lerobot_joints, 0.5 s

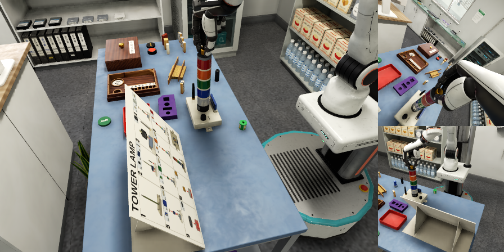R joints -5 13 79 -72 104 55, 630 -97 295, 0 -5 -100, 17 -98 5, 14, tips 22 50 176, 33 86 177, 9 85 177, -14 58 83, -30 58 75. Torso joints 355. Base. Camera 862 634 710, -16 -68 -71, -97 24 -2
{"j1.pos": -4.7, "j2.pos": 12.7, "j3.pos": 78.9, "j4.pos": -72.5, "j5.pos": 103.7, "j6.pos": 54.5, "grip.pos": 10, "thumb_x.pos": 22.2, "thumb_y.pos": 50.3, "thumb_z.pos": 176.2, "index_x.pos": 33.4, "index_y.pos": 86.1, "index_z.pos": 177.5, "middle_x.pos": 8.7, "middle_y.pos": 84.9, "middle_z.pos": 177.5, "ring_x.pos": -13.7, "ring_y.pos": 57.8, "ring_z.pos": 83.4, "little_x.pos": -30.2, "little_y.pos": 57.6, "little_z.pos": 75.4, "t1.pos": 355.4, "forward.pos": 0.0, "left.pos": 0.0, "turn_left.pos": 0.0}

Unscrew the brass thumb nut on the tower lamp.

{"j1.pos": -4.3, "j2.pos": 10.4, "j3.pos": 81.9, "j4.pos": -69.9, "j5.pos": 98.2, "j6.pos": 53.7, "grip.pos": 0, "thumb_x.pos": 22.4, "thumb_y.pos": 71.5, "thumb_z.pos": 169.0, "index_x.pos": 31.4, "index_y.pos": 76.1, "index_z.pos": 174.4, "middle_x.pos": 7.9, "middle_y.pos": 74.9, "middle_z.pos": 173.3, "ring_x.pos": -14.7, "ring_y.pos": 59.6, "ring_z.pos": 79.8, "little_x.pos": -30.2, "little_y.pos": 58.8, "little_z.pos": 72.5, "t1.pos": 355.3, "forward.pos": -0.1, "left.pos": 0.2, "turn_left.pos": 0.0}
